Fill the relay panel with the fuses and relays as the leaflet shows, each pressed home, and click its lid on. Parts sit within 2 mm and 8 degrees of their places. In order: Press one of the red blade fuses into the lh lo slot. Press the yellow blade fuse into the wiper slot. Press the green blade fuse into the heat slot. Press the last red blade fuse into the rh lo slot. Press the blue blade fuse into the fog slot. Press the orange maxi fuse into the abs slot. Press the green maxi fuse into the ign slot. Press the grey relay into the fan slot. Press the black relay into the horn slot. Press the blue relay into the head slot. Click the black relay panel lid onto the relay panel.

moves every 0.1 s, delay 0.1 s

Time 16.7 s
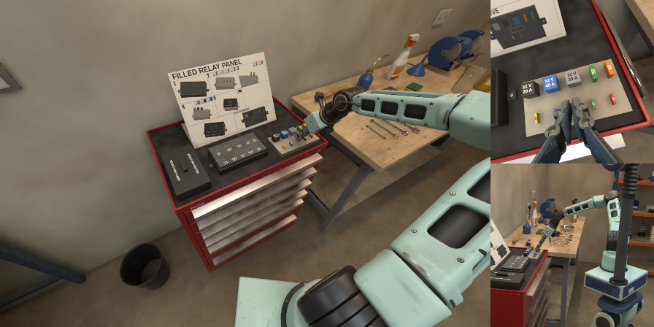C549 R556641407476586545588500547005e602550299

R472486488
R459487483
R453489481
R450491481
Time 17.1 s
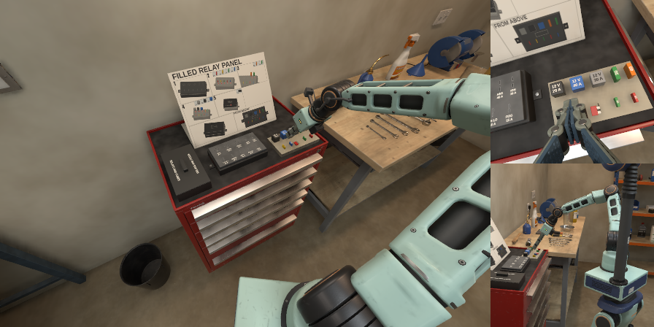C549 R541635401477586545588499547000e594539298

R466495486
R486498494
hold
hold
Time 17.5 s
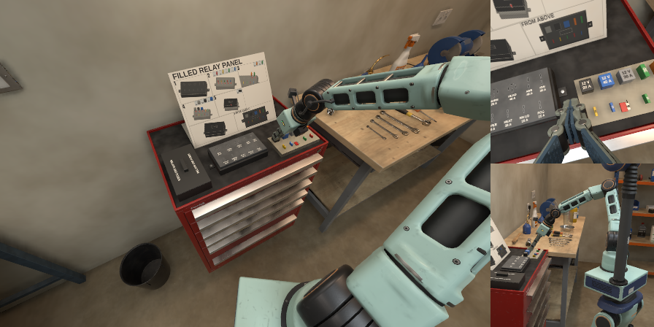C549 R532634397477586545588500547000e589534298

hold
hold
R505501502496507502528
R509503504492513504500
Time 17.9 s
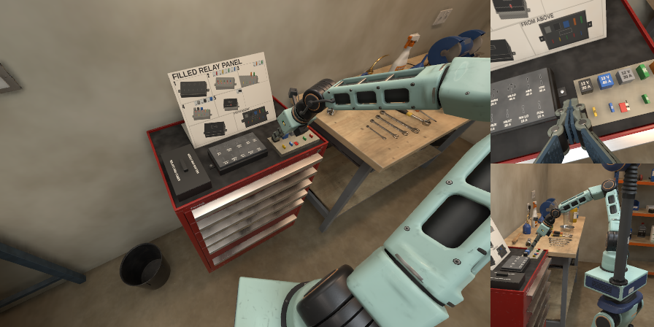C549 R533634398477587544590502544000e589535299

R510503504491516505500
R510503503491517505500
R509502503491517504500
R509503503491517504500
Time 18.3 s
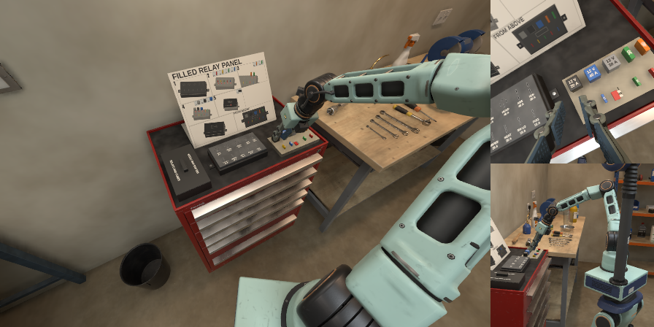C549 R537635399481591537597513519028e587536302

R508502503492516503500
R508502503492517503500
R507502503492517503500
R507502503492517502500
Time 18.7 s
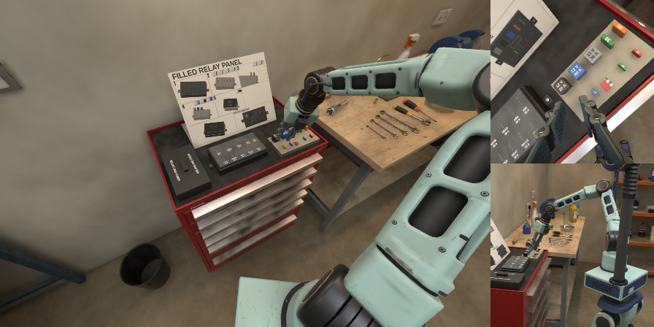C549 R541636400484594530598519492028e584536305

R507502503492518502500
R507502503492518502500
R507502502493518501500
R507502502493517501500
